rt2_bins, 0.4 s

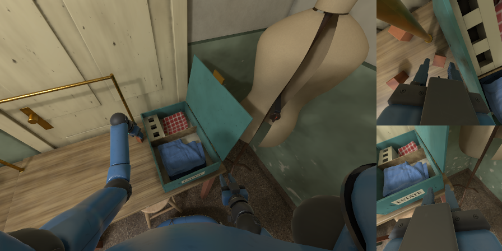R 304 -198 155, 86 0 -51, 0 -100 0, 30. L 631 254 77, 25 -9 -96, -34 -94 0, 48. Base. Head -6 53. Camera 104 -7 829, 60 -6 -79, -10 -100 0

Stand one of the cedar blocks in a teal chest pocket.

0 128 128 128 128 128 128 175 129 128 124 128 128 128 126 128 128 128 128 128
